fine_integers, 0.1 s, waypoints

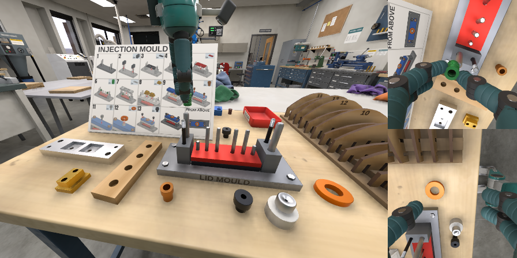R 340 -254 1015, 0 1 -100, -100 -3 0, 68, tips 0 -43 145, 12 42 146, -12 42 146. L 450 68 1014, 11 -1 -99, -96 -25 -11, 18, tips 0 13 145, 12 -13 148, -12 -31 147. Base. Head 8 28. Camera 199 13 1068, 87 12 -47, 14 -99 0
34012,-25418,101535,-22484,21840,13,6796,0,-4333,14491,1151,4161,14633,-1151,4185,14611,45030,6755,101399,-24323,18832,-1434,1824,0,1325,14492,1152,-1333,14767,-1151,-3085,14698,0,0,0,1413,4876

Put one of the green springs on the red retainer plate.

33954,-25350,101542,-22482,21830,2,6861,0,-4426,14491,1151,4244,14636,-1152,4221,14613,45044,3997,101443,-24405,18934,-1247,336,0,870,14347,1152,-666,14537,-1152,-3009,14692,-67,5,0,1496,4973
